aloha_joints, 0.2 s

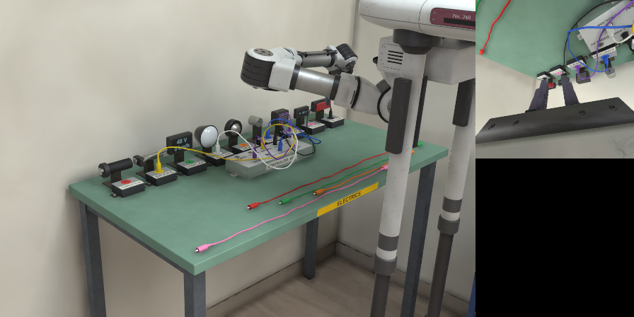R joints -46 101 83 141 -69 -64 102, 616 -226 207, 46 -42 -78, 48 86 -18, 26. Torso joints 667. Base. Camera -553 1283 732, 68 -63 -37, -67 -74 1
[-0.803, 1.761, 1.451, 2.458, -1.199, -1.120, 1.778, 0.24, 0.667, 0.000, 0.000, 0.000]

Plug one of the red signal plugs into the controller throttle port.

[-0.713, 1.706, 1.509, 2.443, -1.113, -0.964, 1.937, 0.24, 0.667, 0.000, 0.000, 0.000]
